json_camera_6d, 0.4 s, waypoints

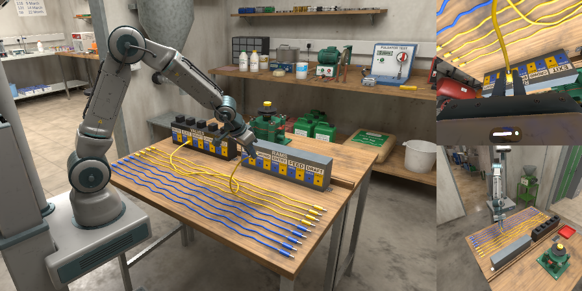R 125 32 1112, 45 67 59, -52 -34 79, 13. Base. Camera 664, -4 -91 -41
{"arm": {"position": [0.125, 0.032, 1.112], "rotation": [-0.726, 0.660, -0.192, -0.516, -0.338, 0.787], "gripper": 0.013}, "base": [0.000, 0.000, 0.000]}

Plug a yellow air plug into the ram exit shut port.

{"arm": {"position": [0.095, 0.067, 1.268], "rotation": [-0.542, 0.741, -0.396, -0.766, -0.243, 0.594], "gripper": 0.000}, "base": [0.000, 0.000, 0.001]}
